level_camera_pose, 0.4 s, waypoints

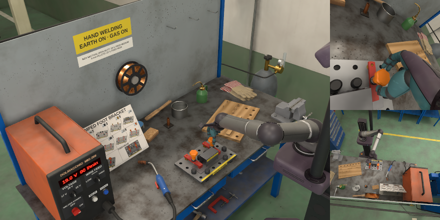R 210 1223 1472, 0 100 -2, -16 2 99, 46, tips 15 16 124, 23 77 125, 7 78 125, -10 40 66, -22 39 59. Base. Camera 1332, -3 57 82, 100 5 0
R552806618500600498484502599046t500500500i500500500m500500500r500500500l500500500 B500500500

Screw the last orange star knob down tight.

R553806618500600500431501572047r500500499l501500499
